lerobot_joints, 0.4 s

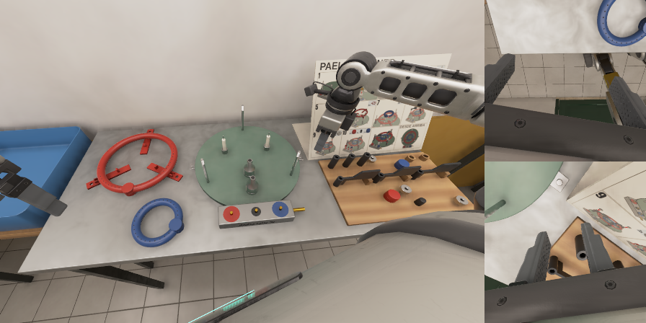R joints 46 78 -54 109 81 -86 -5, 375 -389 952, 0 1 -100, 56 -83 -1, 37. L joints 73 62 -60 121 91 -107 28, 366 254 1066, 0 0 -100, -50 -87 0, 110. Torso joints 473. Base. Head -22 52. Camera 110 -28 1340, 58 -23 -78, -37 -93 0
{"right_j1.pos": 46.4, "right_j2.pos": 78.0, "right_j3.pos": -53.8, "right_j4.pos": 108.9, "right_j5.pos": 80.5, "right_j6.pos": -86.4, "right_j7.pos": -5.5, "right_grip.pos": 34, "left_j1.pos": 73.4, "left_j2.pos": 62.0, "left_j3.pos": -60.5, "left_j4.pos": 121.4, "left_j5.pos": 91.0, "left_j6.pos": -106.6, "left_j7.pos": 27.5, "left_grip.pos": 100, "t1.pos": 473.2, "forward.pos": 0.0, "left.pos": 0.0, "turn_left.pos": 0.0, "pan.pos": -21.9, "tilt.pos": 51.5}

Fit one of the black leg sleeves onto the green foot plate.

{"right_j1.pos": 40.0, "right_j2.pos": 88.8, "right_j3.pos": -56.0, "right_j4.pos": 110.3, "right_j5.pos": 84.0, "right_j6.pos": -75.5, "right_j7.pos": -12.0, "right_grip.pos": 34, "left_j1.pos": 73.4, "left_j2.pos": 62.0, "left_j3.pos": -60.5, "left_j4.pos": 121.4, "left_j5.pos": 90.9, "left_j6.pos": -106.6, "left_j7.pos": 27.5, "left_grip.pos": 100, "t1.pos": 473.3, "forward.pos": 0.0, "left.pos": 0.0, "turn_left.pos": 0.0, "pan.pos": -21.9, "tilt.pos": 51.5}
